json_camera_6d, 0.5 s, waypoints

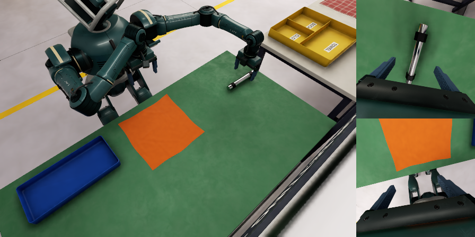R -152 -189 969, 2 57 82, -79 52 -33, 110. L 350 -244 1159, 2 56 83, 62 65 -45, 101. Base. Camera 1755, -2 -57 -82
{"right": {"position": [-0.152, -0.189, 0.969], "rotation": [0.614, 0.643, -0.458, -0.789, 0.516, -0.334], "gripper": 0.110}, "left": {"position": [0.350, -0.244, 1.159], "rotation": [0.785, -0.524, 0.331, 0.620, 0.646, -0.446], "gripper": 0.101}, "base": [0.000, 0.000, 0.000]}

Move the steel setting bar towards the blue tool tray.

{"right": {"position": [-0.152, -0.189, 0.969], "rotation": [0.614, 0.643, -0.458, -0.789, 0.516, -0.334], "gripper": 0.110}, "left": {"position": [0.347, -0.212, 1.202], "rotation": [0.792, -0.516, 0.325, 0.610, 0.652, -0.450], "gripper": 0.062}, "base": [0.000, 0.000, 0.000]}
